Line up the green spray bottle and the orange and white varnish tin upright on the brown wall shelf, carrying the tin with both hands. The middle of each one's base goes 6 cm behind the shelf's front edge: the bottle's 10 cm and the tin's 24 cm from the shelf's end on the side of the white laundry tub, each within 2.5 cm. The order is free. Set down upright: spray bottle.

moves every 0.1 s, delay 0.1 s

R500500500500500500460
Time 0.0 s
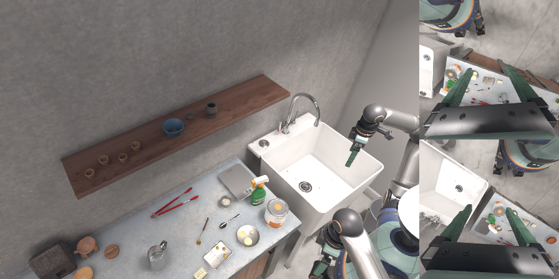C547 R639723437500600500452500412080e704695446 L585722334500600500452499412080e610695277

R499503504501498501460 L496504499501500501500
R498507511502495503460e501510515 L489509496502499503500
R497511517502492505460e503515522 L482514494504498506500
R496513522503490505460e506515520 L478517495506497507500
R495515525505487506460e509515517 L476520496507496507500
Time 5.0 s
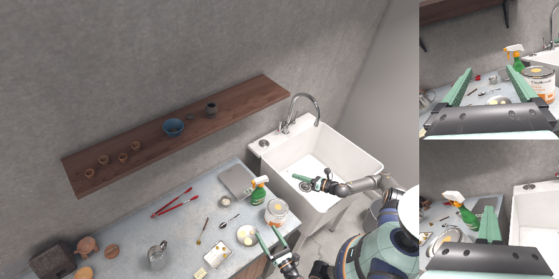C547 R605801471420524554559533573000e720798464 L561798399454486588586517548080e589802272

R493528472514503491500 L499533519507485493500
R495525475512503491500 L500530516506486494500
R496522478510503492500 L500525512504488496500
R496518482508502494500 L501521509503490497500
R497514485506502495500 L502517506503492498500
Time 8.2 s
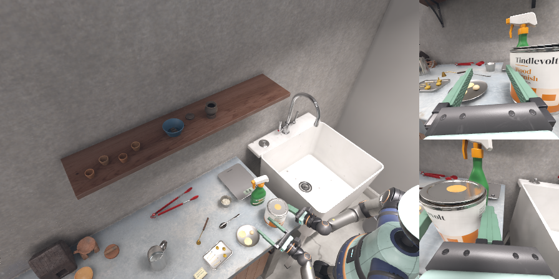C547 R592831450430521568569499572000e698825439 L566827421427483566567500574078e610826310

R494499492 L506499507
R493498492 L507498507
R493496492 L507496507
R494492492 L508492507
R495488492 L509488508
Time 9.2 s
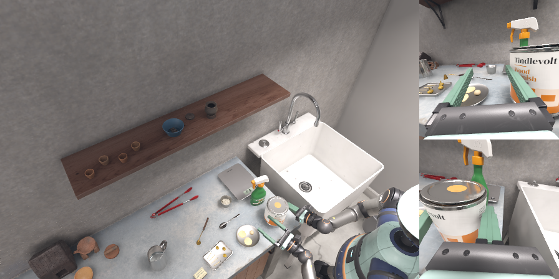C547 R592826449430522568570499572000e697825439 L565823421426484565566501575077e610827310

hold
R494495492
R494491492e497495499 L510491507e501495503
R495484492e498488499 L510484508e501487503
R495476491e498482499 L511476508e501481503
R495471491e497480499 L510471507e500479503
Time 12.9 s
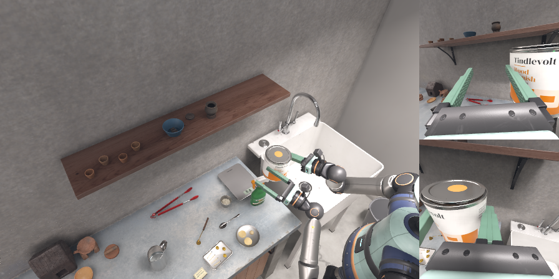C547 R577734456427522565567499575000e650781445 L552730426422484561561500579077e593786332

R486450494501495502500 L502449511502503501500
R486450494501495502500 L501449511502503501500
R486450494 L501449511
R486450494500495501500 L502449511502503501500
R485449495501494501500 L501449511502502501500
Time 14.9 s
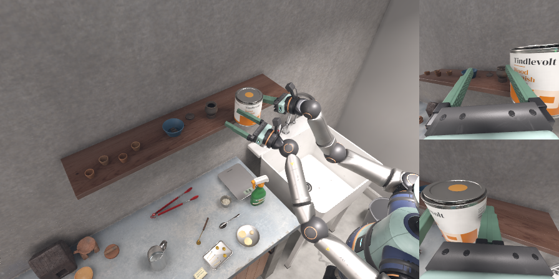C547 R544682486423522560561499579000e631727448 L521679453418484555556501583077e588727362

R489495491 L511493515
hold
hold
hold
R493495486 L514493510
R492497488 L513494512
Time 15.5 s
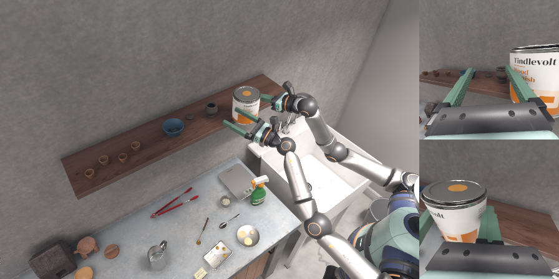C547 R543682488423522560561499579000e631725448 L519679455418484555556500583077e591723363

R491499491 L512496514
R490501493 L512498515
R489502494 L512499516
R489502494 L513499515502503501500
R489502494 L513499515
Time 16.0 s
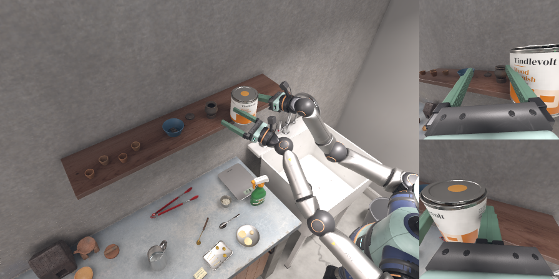C547 R541684491423522560561499579000e631726449 L518681458418485555556500583077e593721365

R489502493 L514499514
R489501492 L514498513
R489500490 L514497512
R490499489 L515496511
R491499488 L515497511
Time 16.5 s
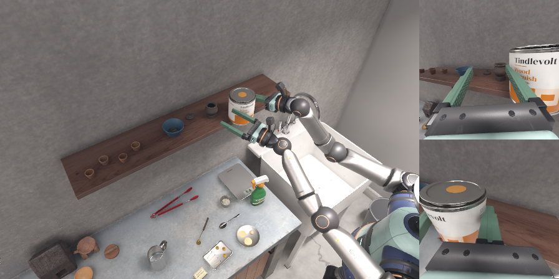C547 R538687494423522560561499579000e631726449 L517684460417484554555500584077e596718366

R491500488 L514498511
R491501487
hold
R491500486
hold
R491499487
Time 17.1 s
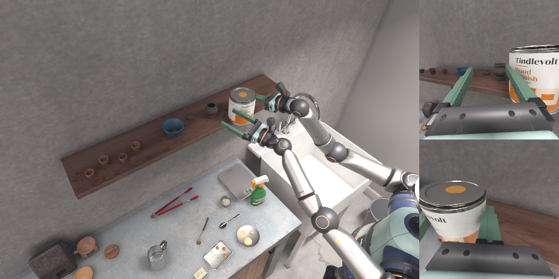C547 R538687495423521560561499579000e631727449 L518684460418483554555500584077e596719366

R491499490500496500500 L511498510
R491499493500495500500
R490498497500494500500 L513497512500506501500
R489497502500492500500 L515496514500507501500
R489497506500491500500 L519497516501508501500
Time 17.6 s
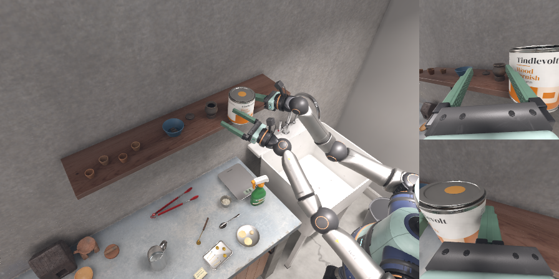C547 R536687497420521556557499582000e632726450 L518684460419484556556500583077e595719366

R492497507500492501500 L521497518501508501500
R496497505501493501500 L522497518500508501500
R499497506501493501500 L523497518500508501500
R502497507 L523497518500508500500
R504497508 L524497517500507500500
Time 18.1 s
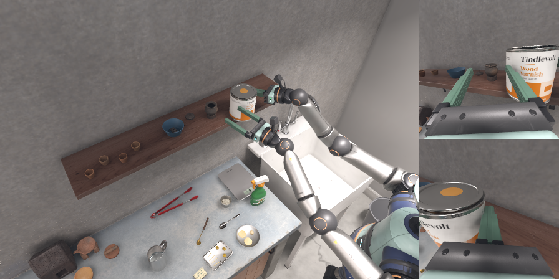C547 R535687504414521547547499588000e635722454 L523684464423483561562500578077e595721366

R504497505 L522497514501506501500
R503497503 L519497512501505501500
R501497501 L516497511501505501500
R501497500 L514498510
L510498508
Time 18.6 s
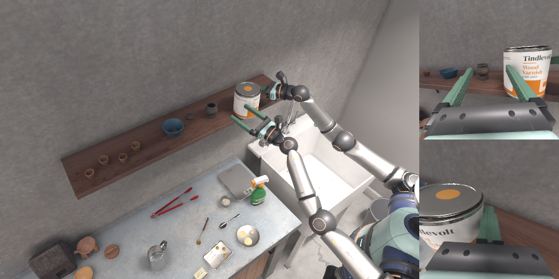C547 R538687509414521546547499588000e640720458 L529684468426483566567500575078e595723367

L509497507
hold
hold
Re502496501 Le498494498
R500497497 L507497503
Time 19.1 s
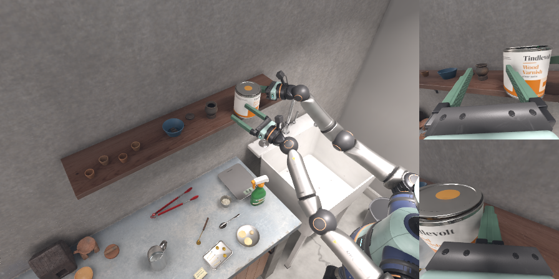C547 R538687510414521546547499588000e640720459 L529684468427483566567500575078e595723367

R504497505e509493507 L505498495
R509498508500500500500e513495510 L503500486500502500500
R516501504500503500500e514506514 L501503479
R520504494500505500500 L499507474500499499500
R526505488500507500500 L500508470
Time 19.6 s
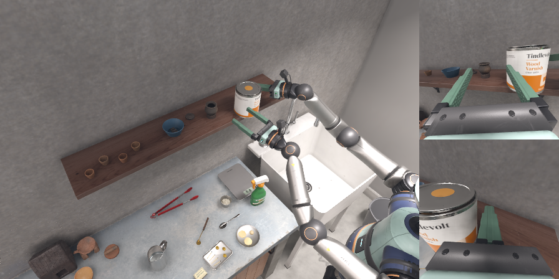C547 R543687511415520548549499587000e645719463 L530685462428483567568500573080e587729361

R534504485500509500500 L502509465499499499500
R541504482499510500500 L502510459498498499500
R540506476499512500540 L501512455
R531508468500514500540 L500513452499498499500
R513508462500516499540 L500513451499497499500
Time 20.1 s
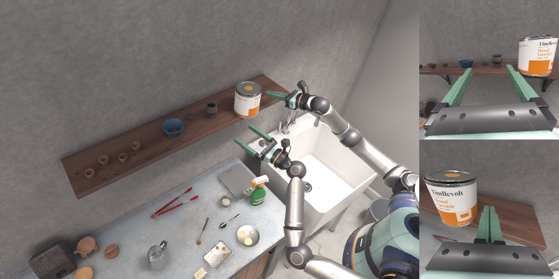C547 R562690500425520563564500577006e655729472 L531691441426486565566500575080e575742347

R490507460499515499540 L501512450499497498500
R474506460499513500537 L500512450498498498500e491520468
R470506463500512500500 L500512451498498499500e492519465
R472505471500510500500 L500512454499497499500
R475503484500507500500 L501510457
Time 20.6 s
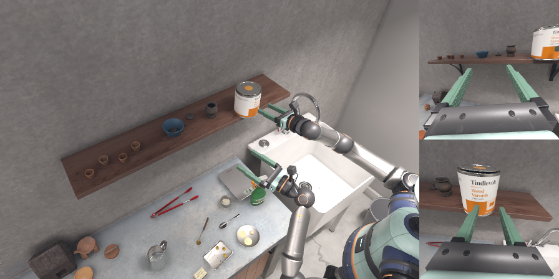C547 R554694480442521579581500559051e640725460 L532698414423489562563500578080e569754328

R479502497500504500500 L501509462499498499500
R485501507 L500508469499498499500
R491500510500500500500 L500507475499498499500
R496500507 L501505480
R499500502 L500503485
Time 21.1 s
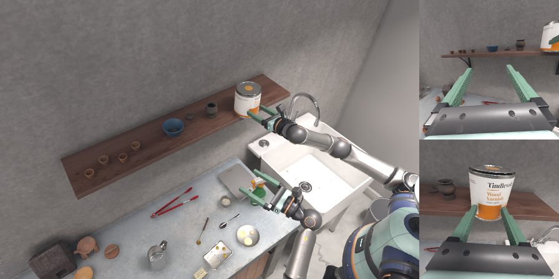C547 R545695481447521582584500554056e633721450 L533702396420491560560500580080e568759312

L500502493500500499500
hold
hold
hold
R499500502
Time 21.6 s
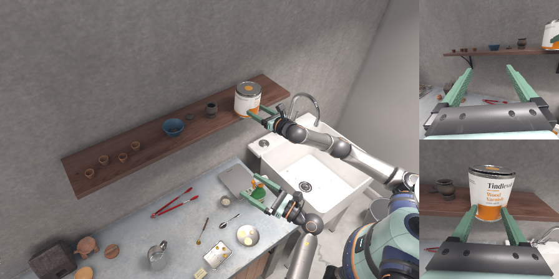C547 R545695481447521582584500554056e633721450 L533703394420492560560500580080e568759309

R498500504
R497500508
R496500513
R496500518500500500500 L499500501
R496501521
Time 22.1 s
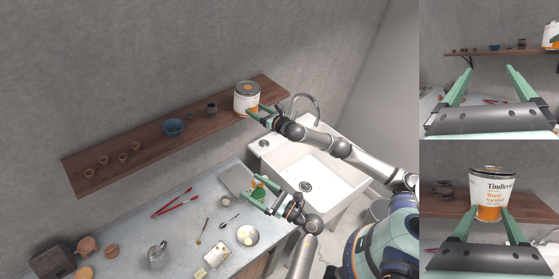C547 R544695483446521582584500555056e633721450 L533703393420492560560500580080e568759309

R496501522
R496503522
R497501517
R499501513
R500500510
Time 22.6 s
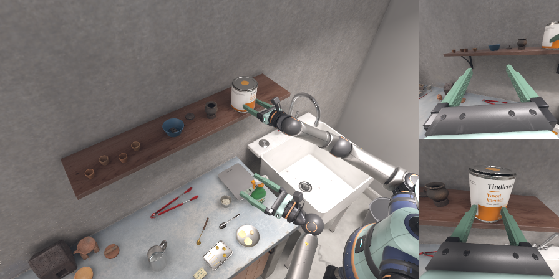C547 R542695491446521581583499555056e633720451 L533703393420492560560500580080e568759309

hold
hold
hold
R507501496500500501507 L499507494499500500500
R513501487500498501500 L497515487499499499500e504511485
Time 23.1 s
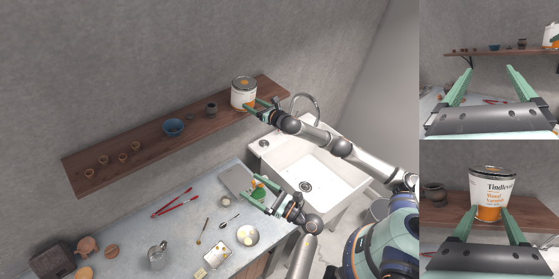C547 R542695491446521582583499555056e633720451 L533703393420492560560500580080e568759309

R518500476500497500500 L496521481499499498500e507515478
R522500469500496499500 L495524477498499498500e508514472
R526502463499495500500 L495526474498499498500
R529507461499493500500 L495527474498499498500
R530519464499489499500 L494527475498499497500
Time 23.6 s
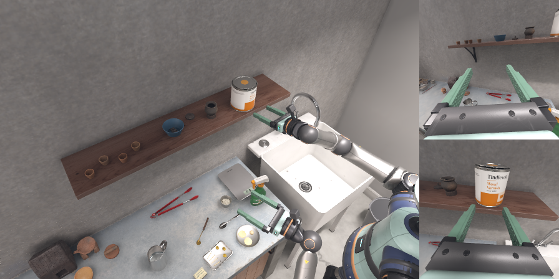C547 R553695476439521577579500562063e638725458 L530716382419496559559500581080e572766296

R528532472500485499500 L494527475
R521543486500483499500 L494527475499499498500
R515550497499482499500 L495527475498499498500
R511553503499481499500 L495527475498499497500e520502466
R510555504500480499500 L494528474498499497500
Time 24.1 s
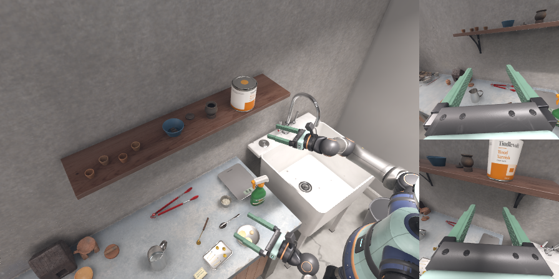C547 R565716466420522555557499582063e653742470 L527731368418501558558500582080e581769275

R510554505500480499500 L494527474498498498500
R510553504500481499500 L494526475498498498500
R510553504500481499500 L495525477498499498500
R510553503500480499500 L495522480499499498500
R510553503499480499500 L496517484499499498500
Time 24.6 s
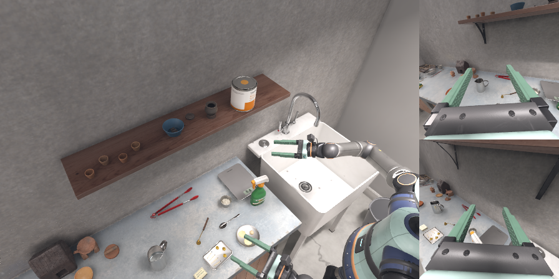C547 R571745469406524523524499597063e686756478 L525745355417507556556501583080e593766258

R510551502499481499500 L497513488e512498488
R508536502500486500500 L498508493
R505519501500492500500 L499503497
R502512500500495500500
R502512500500495500500
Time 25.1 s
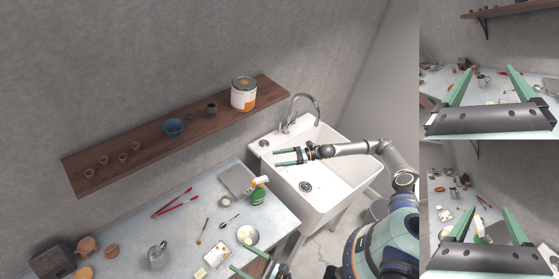C547 R576764470403524499499499600063e704752479 L524750350417508555556500583080e598765253

R502513500500495499500
R502512499500495499500
R502512497500495500500
R502512497500495500500
R502512499500496500500e495476505 Le500500500
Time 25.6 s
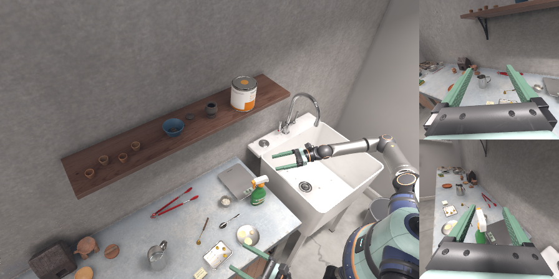C547 R577771470403524491490499600063e705748480 L524749350417508555555500583080e598765253

R500510499500496500500e491472506
R501510500500496499500e489472505
R503511503e491475503 Le500500501
R504510504500499499500
R503510502500498499500
